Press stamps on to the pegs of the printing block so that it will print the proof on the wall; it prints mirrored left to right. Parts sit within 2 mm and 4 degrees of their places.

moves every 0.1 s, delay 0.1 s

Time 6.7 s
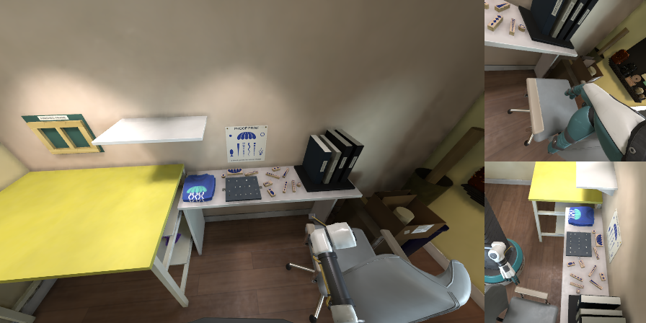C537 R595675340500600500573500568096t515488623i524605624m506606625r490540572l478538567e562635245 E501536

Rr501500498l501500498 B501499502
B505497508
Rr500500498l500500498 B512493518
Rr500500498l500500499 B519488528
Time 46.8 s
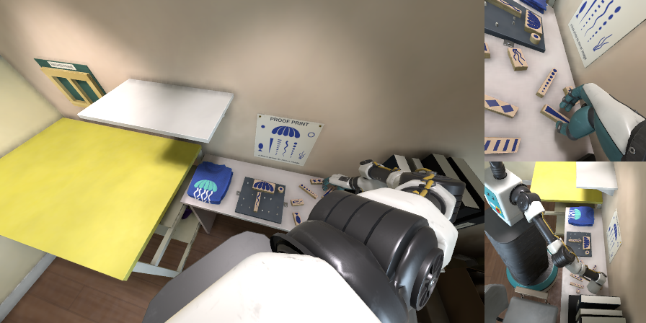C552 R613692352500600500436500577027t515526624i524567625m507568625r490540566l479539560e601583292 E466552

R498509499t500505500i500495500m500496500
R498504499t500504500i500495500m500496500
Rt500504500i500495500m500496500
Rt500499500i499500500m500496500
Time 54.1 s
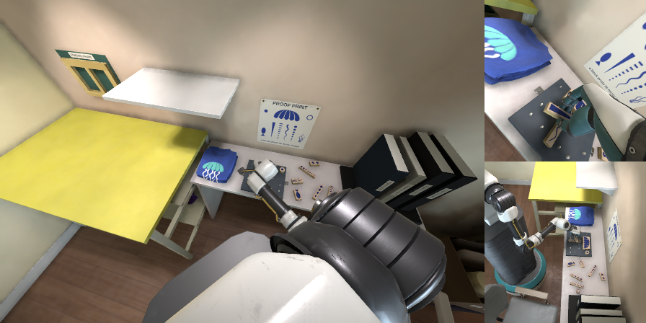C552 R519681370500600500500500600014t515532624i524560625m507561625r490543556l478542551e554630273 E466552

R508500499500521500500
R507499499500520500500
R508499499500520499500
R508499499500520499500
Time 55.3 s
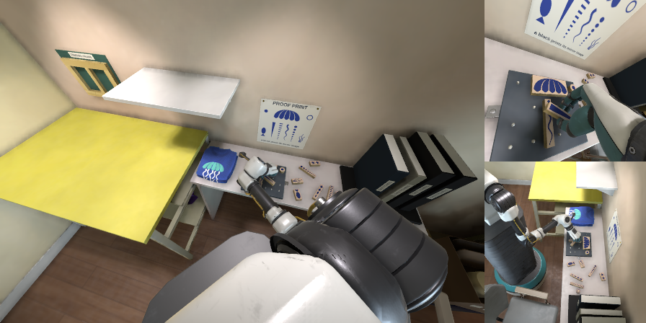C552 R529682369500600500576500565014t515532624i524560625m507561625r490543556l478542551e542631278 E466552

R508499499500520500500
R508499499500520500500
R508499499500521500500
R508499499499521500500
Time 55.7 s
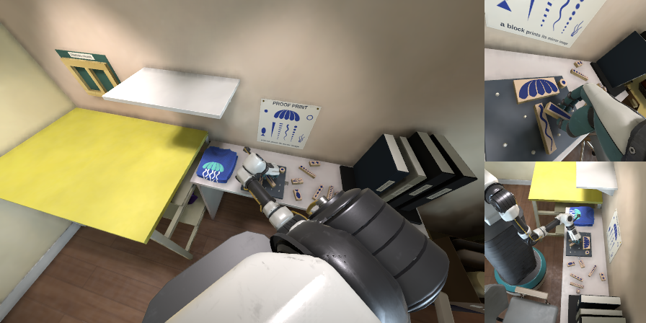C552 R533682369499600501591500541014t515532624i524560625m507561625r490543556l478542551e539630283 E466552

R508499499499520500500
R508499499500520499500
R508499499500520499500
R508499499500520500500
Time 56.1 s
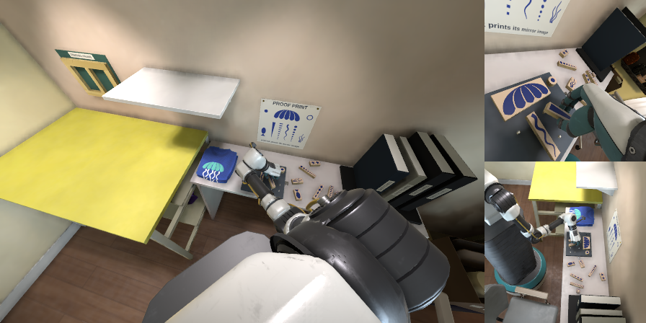C552 R536683369500600500599500514014t515532624i524560625m507561625r490543556l478542551e537629288 E466552

R508499499500521500500
R508500498500520500500
R506504499500516500500
R505509499500511500500
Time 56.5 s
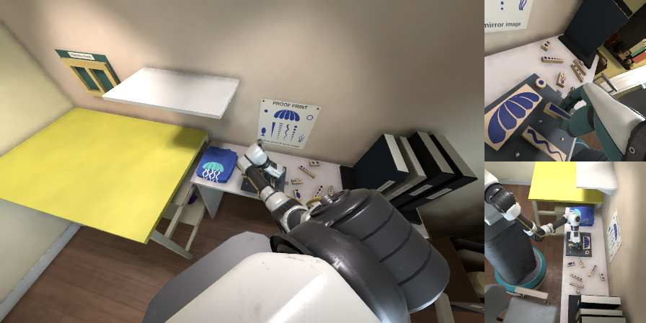C552 R540683368500600500599500485014t515532624i524560625m507561625r490543556l478542551e536626294 E466552

R502512499
R500511499500502500500
R499507499
hold
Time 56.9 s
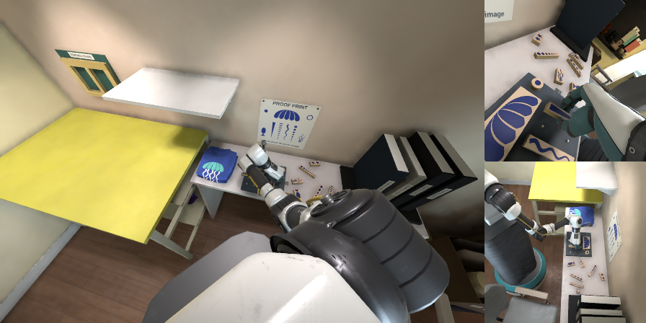C552 R541688368500600500597500475014t515532624i524560625m507561625r490543556l478542551e534625297 E466552

hold
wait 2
R500499499
R501500499
hold
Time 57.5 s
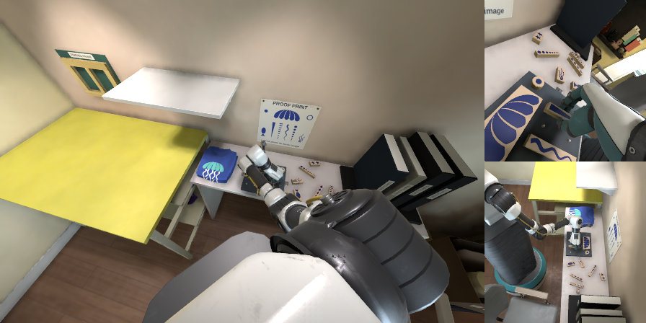C552 R541689368500600500597500475014t515532624i524560625m507561625r490543556l478542551e534625297 E466552

hold
hold
R500499498500502499500
R500500497500504497500t503512497i498492497
R499502498
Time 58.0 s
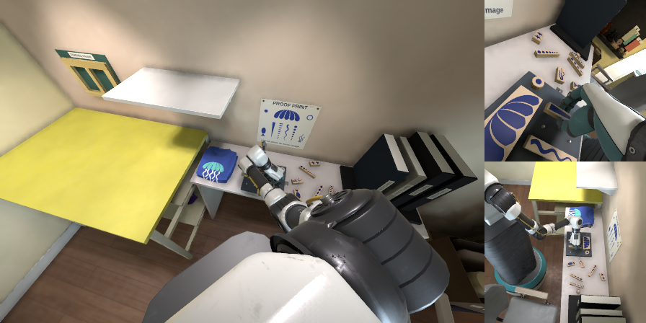C552 R541689368500600500597500474014t515532624i524560625m507561625r490543556l478542551e534625297 E466552

R499503499
R500503500
R500504499
R500506498
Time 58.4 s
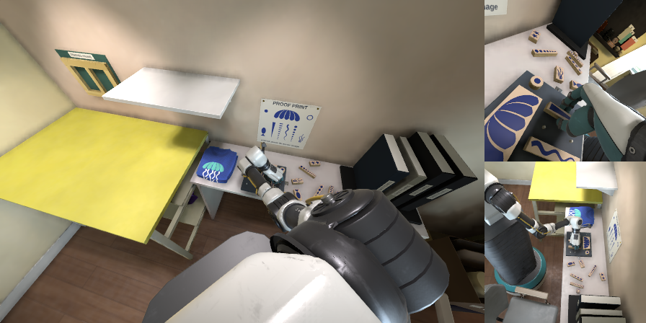C552 R541691368503600500596497471014t516532625i523560625m507561625r490543556l478542551e532624298 E466552

R500507497
R499504498
R499503498
R499502498
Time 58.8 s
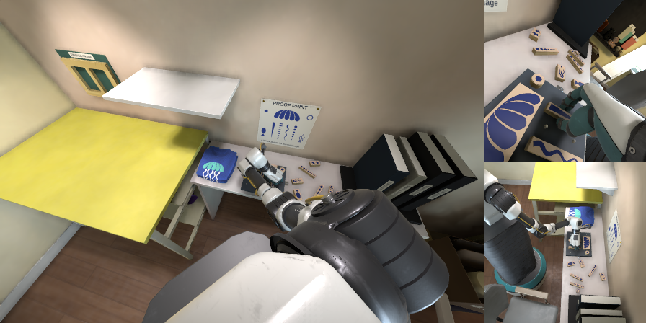C552 R542693368503600500596497471014t516532625i523560625m507561625r490543556l478542551e532624299 E466552

hold
R499501498499500500500
hold
hold
R500500498t501509498i499495499m499497499
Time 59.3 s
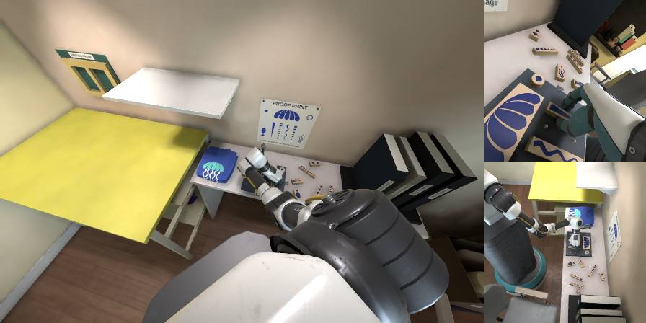C552 R542693368503600500596497471014t516531625i523560625m507561625r490543556l478542551e531624299 E466552

R500499499t500503500i500498500m500499500
Rt500499500i500501500m500501500
R500499499t500497500i500503500m501503500
R500497499t500496500i500505500m500505500
R500494499t500501500i500500499m500500499
R499487499t500495500i500506500m500506500r500499501l500499501
R501481499t500494499i500507500m500507500r500499504
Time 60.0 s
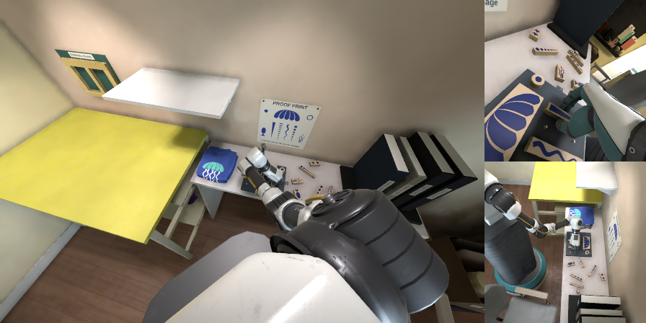C552 R542693368503600499596497471021t515528625i523564625m507565625r490543556l478542551e532624299 E466552

R509479497500497500500l501498505
R520481495500493500500i501504500m499503500r500499507l501499504
R535488491500487500500l501498504
R547494489500483501500r500499505l501498503
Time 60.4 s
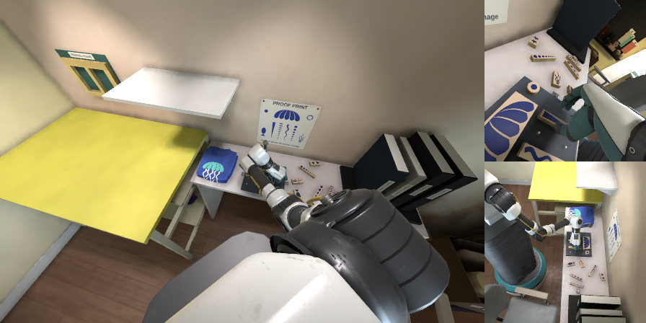C552 R545686367503600499597497476034t515522624i523570625m507571625r490541561l479540555e538626296 E466552

R554498487500481501500r500500502l500499503
R554499488500480500500r500500502l500500502
R553499488500480500500
R551498488500480500500l500501501
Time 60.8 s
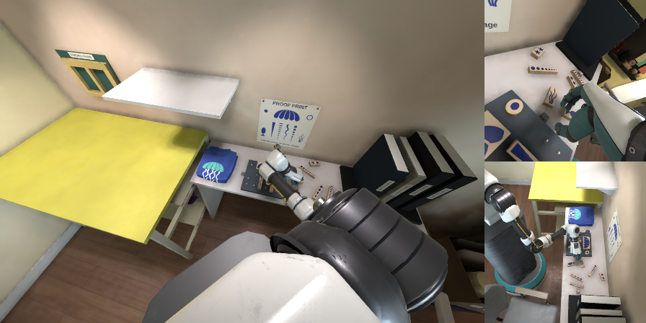C552 R565685363502600500600498501034t515522624i524571625m506571625r490540565l479538558e561624286 E466552

R552498488500480500500
R552498488500481501500
R552498488500481501500
R552498488500481500500
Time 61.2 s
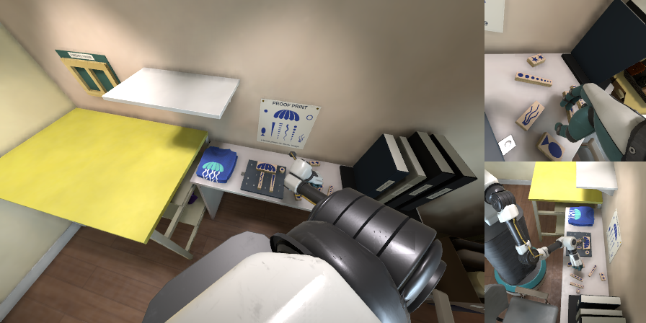C552 R587685358501600500596499528034t515522624i524571625m506571625r490540566l478539559e587609278 E466552

R553499488500480500500
R552498489500480500500
R552498488499481501500
R550499489499482501500
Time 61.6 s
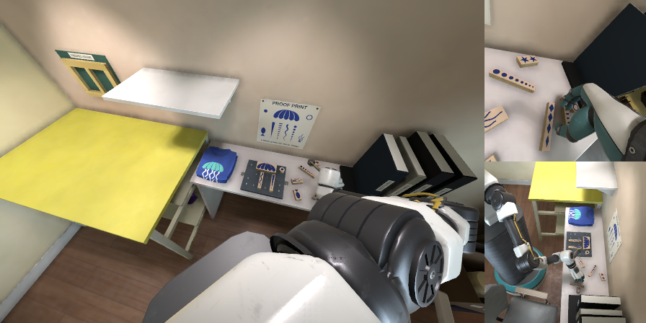C552 R608685354501600501585499553034t515522624i524571625m506571625r490540566l478539559e604585279 E466552

R540505491499485500500
R529511493500489500500
R514512495500494500500
R504508497
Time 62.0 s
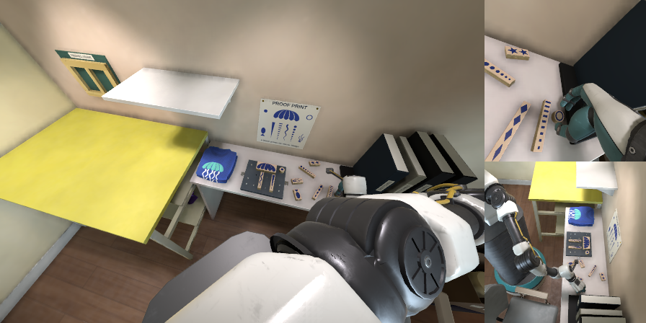C552 R625687350500600500572500570034t515522624i524571625m506571625r490540566l478539559e607579278 E466552

R498504500
hold
hold
hold
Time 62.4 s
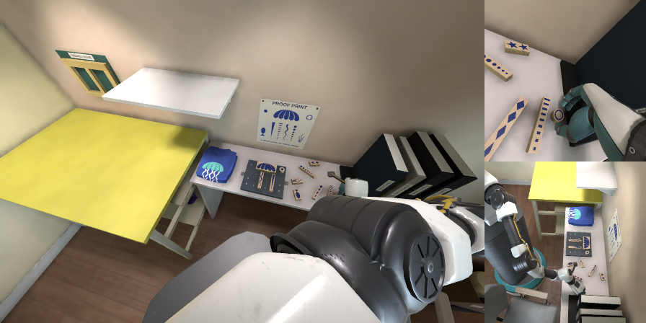C552 R626690350500600500570500571034t515522624i524571625m506571625r490540566l478539559e606584276 E466552

R499498499
hold
hold
R498497500
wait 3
R500505501
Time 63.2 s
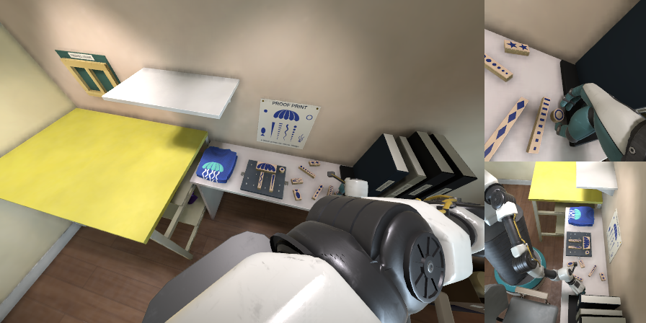C552 R626690350500600500570500571034t515522624i524571625m506571625r490540566l478539559e606584276 E466552

R500512502501500500500
R500514501
R499510500t500504500i500496500m500496500
R499505500
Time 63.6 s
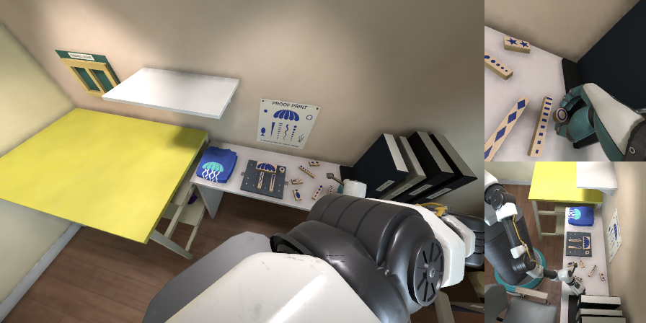C552 R626695350500600500570500571034t515522624i524571625m506571625r490540566l478539559e603591273 E466552

Ri500496500m500496500
R499499500t500503500i500495500m500496500
Rt499500500m500496500
Rt499499500i500498500m500501500
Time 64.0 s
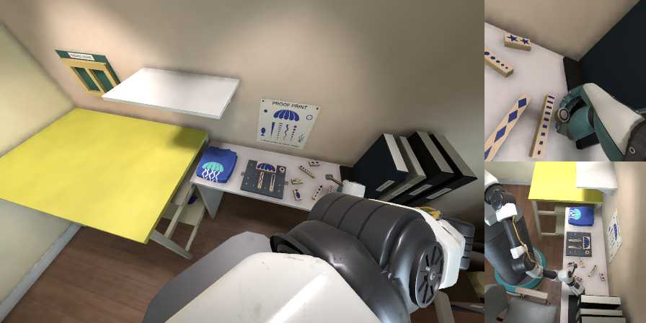C552 R627697350500600500570500571027t516525624i524567625m506567625r490540566l478539559e601593273 E466552

R499497499t500506499i499499499m500499499r500500499
R499495499t502514497i499496499m500496498r500500497l501500498
R499491500t502516496i499495498m500494498
R499484500t501510498i499495499r500500497l501500497
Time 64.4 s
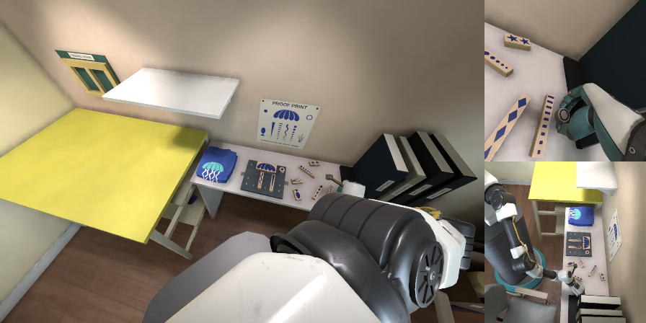C552 R627696350500600501570500571025t515526624i524566625m506566625r490541565l479539559e602593273 E466552

R498477500i499494498r500500497
R491470503t501510498r500500497l501500498
R480466508500499500500m499494498r500500497l500500498
R465476513499497500500t501513497i499494499r500500497l500500498
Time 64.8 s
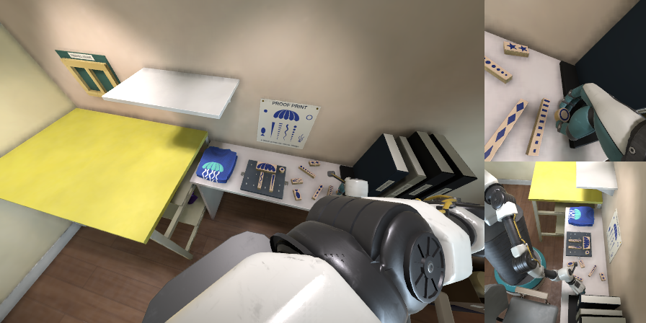C552 R626688351500600501570499571024t515527624i524565625m507566625r490540562l479539556e607581277 E466552

R453488518499496500500t501514496m500493498l500500498
R447496521500497500500t501515496i499493499m500493498r500501497l500501498
R447497521500497500500i499493498l500501498
R447498521500497500500i499492498
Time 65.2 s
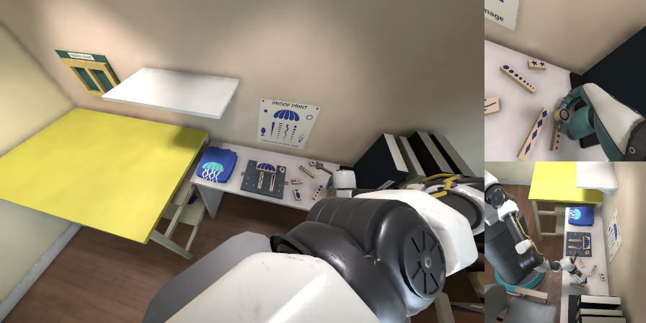C552 R609683358500600501567499574024t515527624i524565625m506566625r490540559l479540553e607577283 E466552

R447498522500496500500
R448498522500496500500m500492497r499501499l500501499
R447498522500496500500
R447498521500497500500
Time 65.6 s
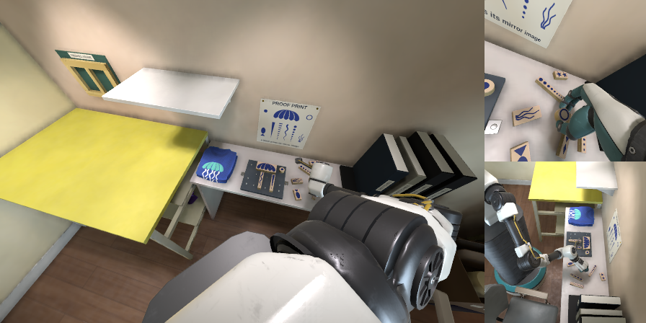C552 R588683366500600500564500577023t515527624i524565625m506566625r490541557l478541552e598596280 E466552

R447499522501497500500r500502499
R447499522501496500500
R447499522500496500500
R448498521500497500500
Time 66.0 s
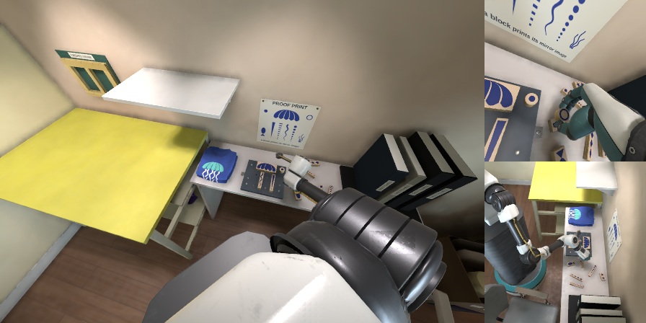C552 R568683375500600500560500580023t515527624i524565625m506566625r490543556l478541551e581614281 E466552

R448498522501497500500
R447499521501497500500
R447499521500496499500
R447498521500496500500
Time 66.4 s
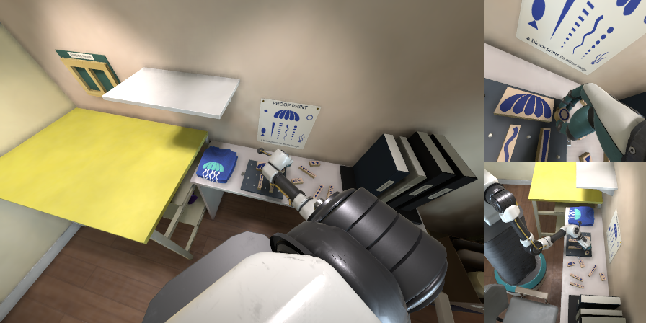C552 R547683384500600501556500583023t515527624i524565625m506566625r490543556l478541551e560624286 E466552

R449498521500497500500
R449499521501497500500
R450499521501497500500
R458503517500497500500
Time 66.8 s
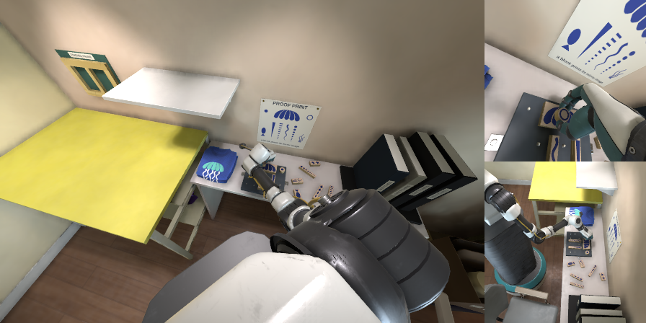C552 R526683393500600500552500586023t515527624i524565625m506566625r490543556l478541551e538626294 E466552

R469508512500498500500
R484512505
R494511501
R500507499
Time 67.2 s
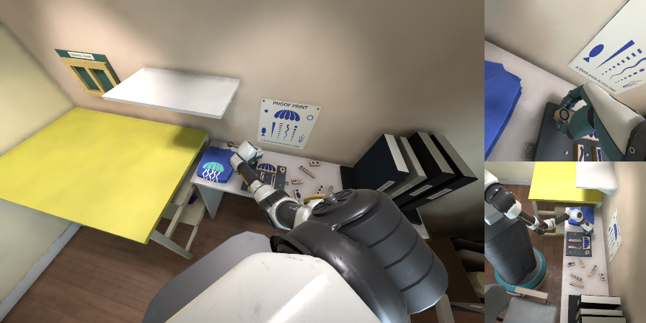C552 R513686398500600500549500587023t515527624i524565625m506566625r490543556l478541551e525623300 E466552

R501503499
R500500499
hold
hold
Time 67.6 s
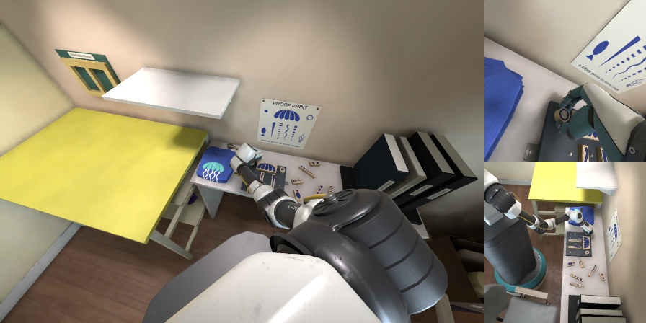C552 R513688398500600500549500587023t515527624i524565625m506566625r490543556l478541551e524623301 E466552

hold
hold
hold
R501498499
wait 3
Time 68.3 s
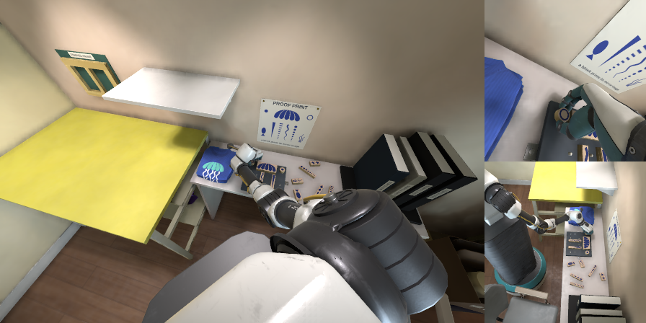C552 R513689398500600500549500587023t515527624i524565625m506566625r490543556l478541551e525623301 E466552

R501499498501500500500t503518495i498491497m499491497
R501501497502500501500t504528490i498486495m499486494
R501503497t504530489i498485495m499485494
R500503499t503531488i498484495m500485494
R500503499
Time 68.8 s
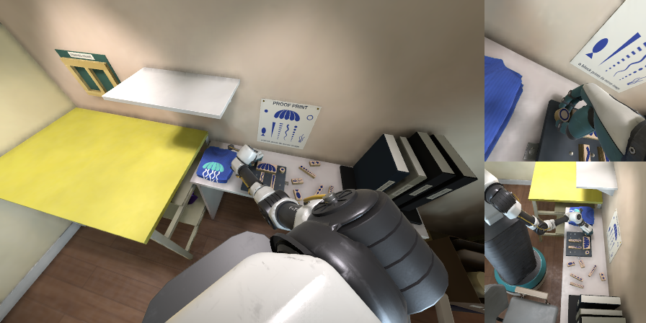C552 R513690398499600502549499587022t516528624i524564625m505565625r490543556l478541551e525623300 E466552

R500504499
R500508497
R500511496
R501514495t503532487i497483494m499484493
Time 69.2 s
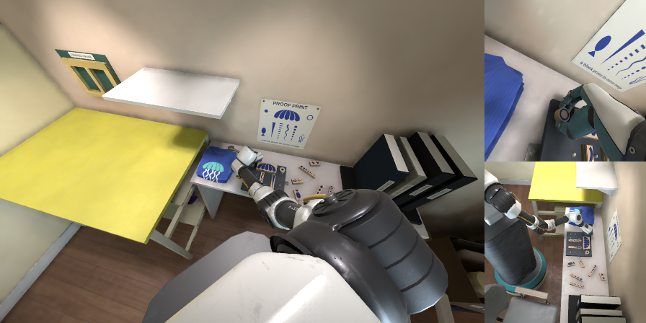C552 R513692398499600502549498587022t516528624i524564625m506565625r490543556l478541551e525623301 E466552

R501515494
R501515494
hold
hold
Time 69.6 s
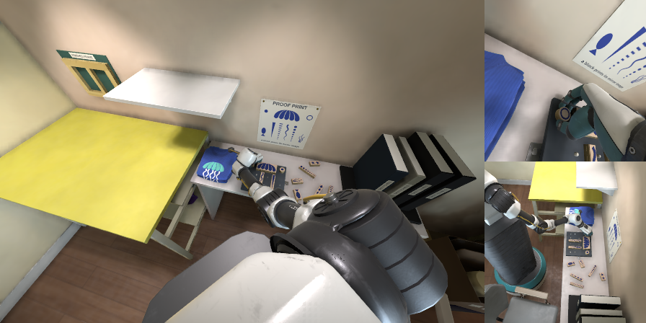C552 R513694399499600504549498587021t516529624i525565625m505565625r490543556l478541551e524623302 E466552

hold
hold
R501508496t501516495i498491497m500492497
R501504498t501500500i500499500m500499500
R501501499t500498500i500502500m500502500
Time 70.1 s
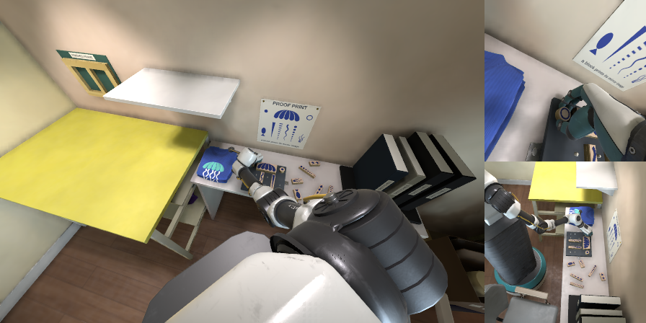C552 R513694399498600503549498587021t516529624i525565625m505565625r490543556l478541551e524623302 E466552

R500498499t500496500i500504500m500504500
R500496499t500494500i500508500m500508500r500499502l500499501
R500494499t499494500i499508500m501506500r500496504l501497503
R499486499t499496501i499504500m501503500r500499505l501498505
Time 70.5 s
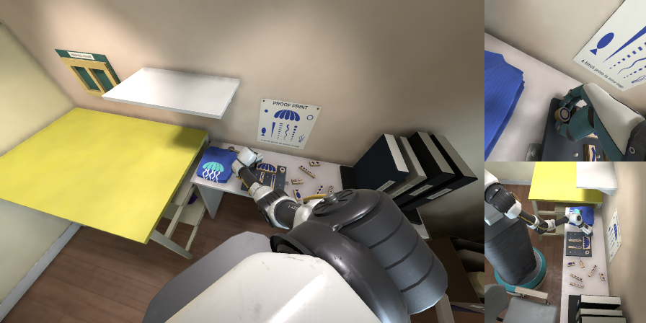C552 R513693398499600502549499587030t516524624i525569625m505569625r490543556l478541551e524623301 E466552

R501480498t499504501i499496500m501496500r500498509l501499507
R510477497500501500500t500509499i499494499m500496499r500500506
R523481496500502500500t500505500i500496500m500496500r500499504
R538487495500504500500t501509498i500496499m500496499
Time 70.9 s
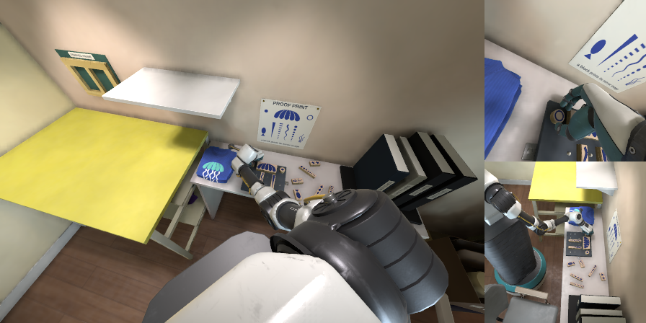C552 R515687398499600502550499587030t515524624i524569625m506569625r490540565l479539558e527624299 E466552

R551494492499505499500t501516496i499492498m500492498r500500497l500501498
R558498491499506499500t500502500i500498500m500499500r500501500l500500501
R559498491500506500500t499493502i500503501m500503501r500500501l500500501
R559498492500506500500
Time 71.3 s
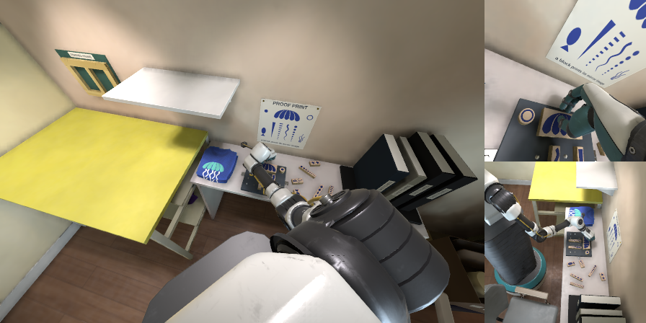C552 R533685395500600501555499584011t516537622i523563624m506563623r490540564l479539558e542625296 E466552

R559498491500506500500
R558498492499506500500
R557498492499506500500
R558498492500506499500
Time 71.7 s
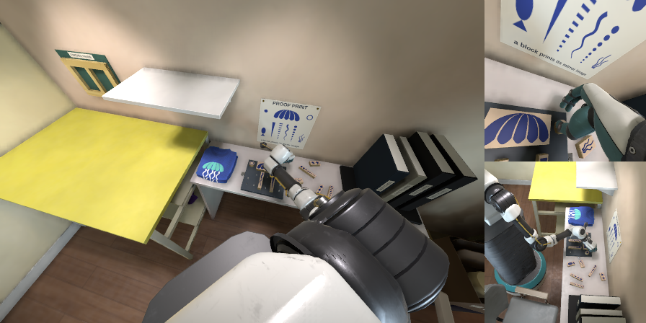C552 R557685392499600501562500579027t515526625i523568625m506568625r490540566l479539560e560621294 E466552

R558498491500506499500
R558498491500506500500
R556499492499506500500
R545505494499505499500
